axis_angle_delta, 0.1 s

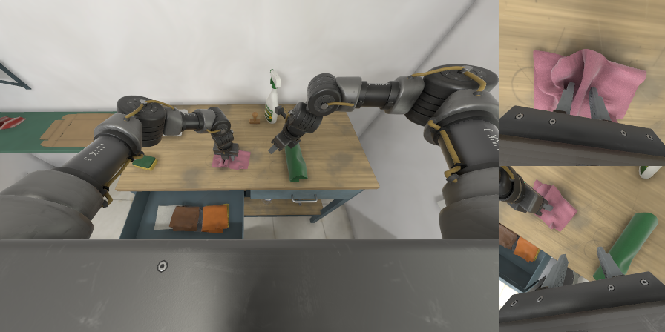R 535 -112 1037, 24 24 -94, 71 -70 0, 55. L 593 102 865, 16 -2 -99, -12 -99 0, 28. Base. Head 0 59. Camera 118 0 1573, 52 0 -86, 0 -100 0

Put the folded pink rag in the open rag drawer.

right position: 0.0 0.0 0.0
left position: 0.0 0.0 -0.3; rotation: -0.52 -0.85 -0.09 0.1; gripper: 2.8
